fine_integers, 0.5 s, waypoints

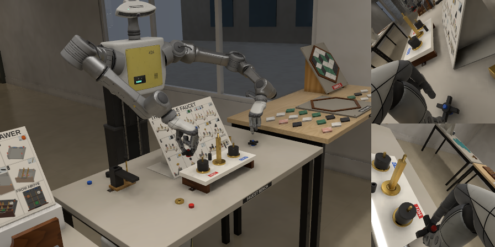R 659 -207 167, 0 0 -100, 80 60 0, 6, tips 16 34 134, 17 65 135, 7 49 68, -11 46 60. L 543 358 82, 0 0 -100, -37 93 0, 22, tips 14 -24 134, 16 -78 136, 7 -47 80, -11 -44 71. Base. Camera 1692 -1121 717, -72 63 -30, 67 74 -6
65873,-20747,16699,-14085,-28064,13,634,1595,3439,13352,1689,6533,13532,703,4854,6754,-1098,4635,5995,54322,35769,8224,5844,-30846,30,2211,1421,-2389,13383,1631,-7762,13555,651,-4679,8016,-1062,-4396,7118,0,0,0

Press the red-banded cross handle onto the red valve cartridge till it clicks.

66488,-13717,15684,-11452,-29286,46,0,2059,7212,11531,2471,2665,11362,697,4803,6793,-1095,4580,6020,54326,35867,8180,5845,-30846,41,2147,1478,-2388,13391,1630,-7753,13529,643,-4680,8048,-1061,-4411,7130,1,-2,-2
